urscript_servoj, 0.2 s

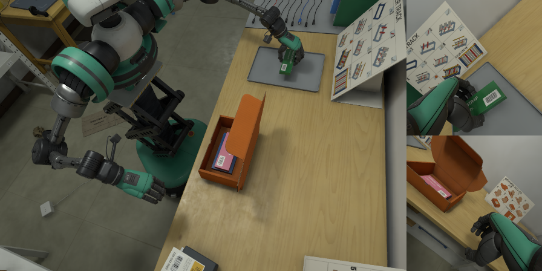R joints -22 50 45 130 70 -75 -6, 396 -393 140, 9 2 -100, 96 26 9, 36, tips 15 21 124, 22 73 125, 4 73 125, -13 73 122, -28 75 109. L joints 60 67 -57 90 58 -55 31, 591 391 61, 0 0 -100, -100 -9 0, 43, tips 16 -17 124, 21 -75 125, 4 -75 125, -13 -75 122, -28 -71 109. Torso joints 232. Base. Camera 765 -485 889, -36 38 -85, 87 47 -15
servoj([-0.3780, 0.8673, 0.7818, 2.2632, 1.2302, -1.3014, -0.1016]) # right
rq_move(159) # right
set_thumb([0.015, 0.021, 0.124]) # right
set_index([0.022, 0.073, 0.125]) # right
set_middle([0.004, 0.073, 0.125]) # right
set_ring([-0.013, 0.073, 0.122]) # right
set_little([-0.028, 0.075, 0.109]) # right
servoj([1.0475, 1.1678, -0.9952, 1.5791, 1.0131, -0.9545, 0.5407]) # left
rq_move(140) # left
set_thumb([0.016, -0.017, 0.124]) # left
set_index([0.021, -0.075, 0.125]) # left
set_middle([0.004, -0.075, 0.125]) # left
set_ring([-0.013, -0.075, 0.122]) # left
set_little([-0.028, -0.071, 0.109]) # left
set_torso([0.232])
set_base([0.000, 0.000, 0.0000])

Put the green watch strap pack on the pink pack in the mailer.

servoj([-0.3786, 0.8663, 0.7822, 2.2622, 1.2308, -1.3009, -0.1034]) # right
rq_move(158) # right
set_little([-0.028, 0.074, 0.109]) # right
servoj([1.1059, 1.1949, -1.0382, 1.7583, 0.9587, -1.0559, 0.7057]) # left
rq_move(179) # left
set_thumb([0.016, -0.028, 0.122]) # left
set_index([0.021, -0.069, 0.124]) # left
set_middle([0.004, -0.071, 0.124]) # left
set_ring([-0.012, -0.073, 0.122]) # left
set_little([-0.028, -0.072, 0.109]) # left
set_base([0.000, 0.000, 0.0001])
